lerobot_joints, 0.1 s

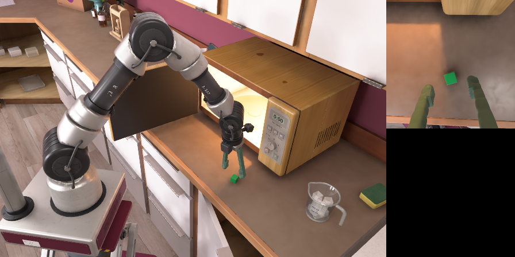R joints 60 36 -9 110 26 28 -58, 265 -474 69, 15 -9 -98, -53 -85 0, 58. Torso joints 274. Camera -576 -457 885, 79 12 -61, 16 -99 0
{"j1.pos": 60.3, "j2.pos": 35.7, "j3.pos": -9.5, "j4.pos": 110.2, "j5.pos": 26.2, "j6.pos": 28.3, "j7.pos": -58.3, "grip.pos": 60, "t1.pos": 273.8}

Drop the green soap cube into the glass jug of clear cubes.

{"j1.pos": 61.2, "j2.pos": 38.3, "j3.pos": -8.0, "j4.pos": 109.8, "j5.pos": 27.0, "j6.pos": 26.0, "j7.pos": -59.0, "grip.pos": 60, "t1.pos": 273.8}
